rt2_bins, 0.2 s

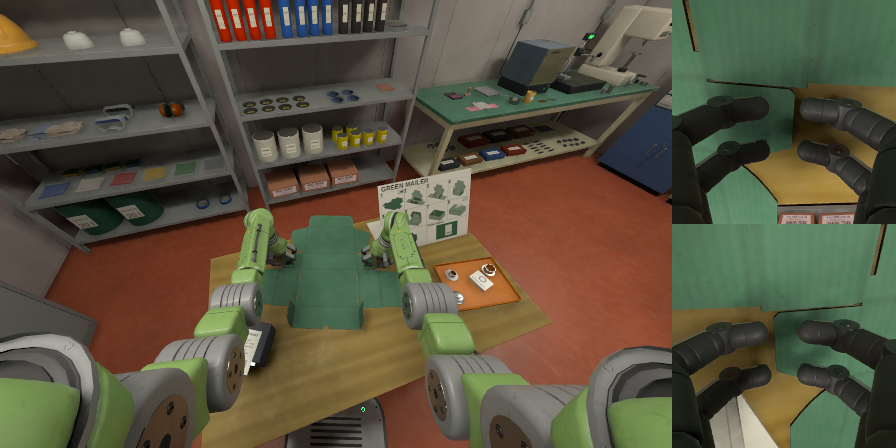R 599 -143 11, 0 17 -98, 0 98 17, 19, tips 18 -18 131, 18 17 131, -18 17 131, -18 -18 131. L 600 225 12, 0 -17 -98, 0 98 -17, 20, tips 18 18 131, 18 -18 130, -18 -18 130, -18 19 131. Base. Camera 113 2 817, 65 1 -76, 2 -100 0

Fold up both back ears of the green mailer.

0 129 130 121 128 128 128 216 128 128 128 128 128 128 128 128 128 128 128 128 128 126 121 128 128 128 214 128 128 128 128 128 128 128 128 128 128 128 128 128 128 128
